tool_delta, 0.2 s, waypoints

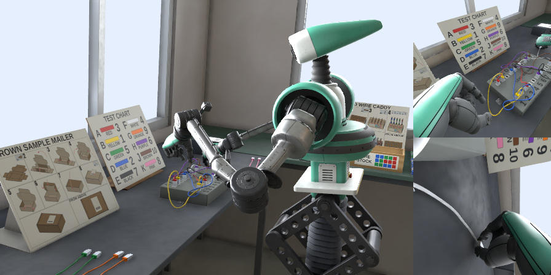R 55 621 2297, 5 76 65, -99 -6 15, 0, tips 13 38 124, 16 57 126, 7 44 67, -10 40 59, -21 40 53. L -44 435 1676, 32 87 36, 73 1 -68, 9, tips 15 -30 124, 15 -64 125, 6 -44 74, -10 -40 66, -21 -39 59. Base. Camera 635, 1 21 98, 100 -6 0

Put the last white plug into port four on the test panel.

R484500477499500499500t502512496i502485494m500501496r500502497l500501498 L499500500500500500499t500500500i500500500m500500500r499500500l500500500 B500501500
